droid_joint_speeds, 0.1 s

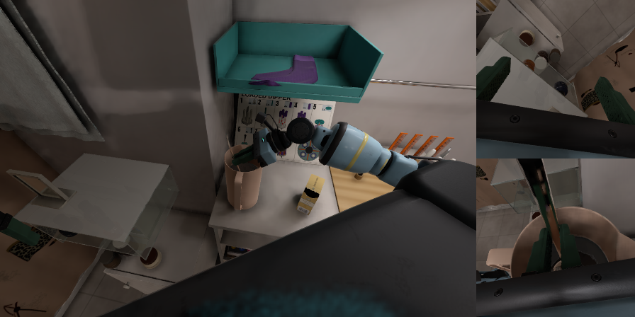R joints 48 56 -46 108 97 -48 144, 472 -176 226, 31 78 -55, 92 -40 -4, 12. L joints 83 70 -67 119 -90 101 -131, 368 348 281, 0 0 -100, 0 100 0, 110. Torso joints 516. Base. Camera 90 -30 643, 65 -26 -71, -37 -93 0

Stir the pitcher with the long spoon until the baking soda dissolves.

[0.04, 0.15, -0.11, 0.10, -0.30, -0.15, 0.17, 1.00, 0.00, 0.00, 0.00, 0.00, 0.00, 0.00, 0.00, 0.00, 0.000, 0.000, 0.000, 0.00]
